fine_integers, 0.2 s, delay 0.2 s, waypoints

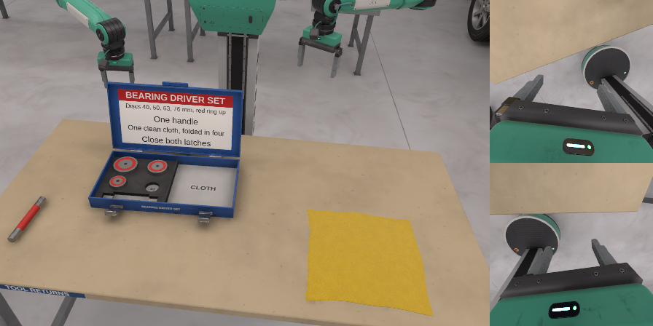R 388 -367 145, -9 -8 -99, 19 -98 6, 80. L 404 317 284, 0 0 -100, -49 -87 0, 110. Base. Camera 1608 210 876, -76 -7 -65, -12 99 3
38824,-36725,14478,30582,2858,-1521,7966,40422,31747,28406,-30358,8035,-70,11000,0,0,0

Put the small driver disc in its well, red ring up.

37550,-29598,13714,28135,10539,-2608,7666,40464,31719,28396,-30366,8038,-76,11000,31,-12,-1
